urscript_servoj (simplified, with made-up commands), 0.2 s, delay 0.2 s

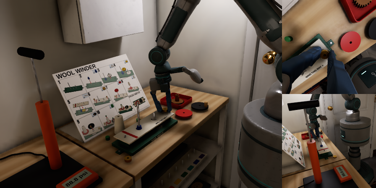R joints -18 33 117 -5 36 -107, 463 129 63, -9 -8 -99, -76 -63 12, 24. Torso joints 150. Base. Camera -129 870 517, 66 -65 -37, -71 -70 -6
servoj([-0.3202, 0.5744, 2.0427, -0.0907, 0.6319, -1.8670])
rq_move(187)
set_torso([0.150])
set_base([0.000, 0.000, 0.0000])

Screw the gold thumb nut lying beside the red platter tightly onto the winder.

servoj([-0.2802, 0.5717, 2.0489, 0.1085, 0.6169, -1.0912])
rq_move(230)
set_base([0.000, 0.000, -0.0001])
